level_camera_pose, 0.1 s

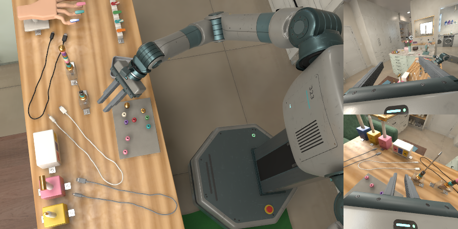R -134 1197 426, -60 68 -43, -58 0 81, 27. L -24 832 -59, -70 7 71, 72 0 70, 128. Base. Camera 2115, 8 95 31, 100 -9 0
R467799357440568457442500581027 L494708235430507571572500570128 B500500500

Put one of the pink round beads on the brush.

R477802341445566449432500574027
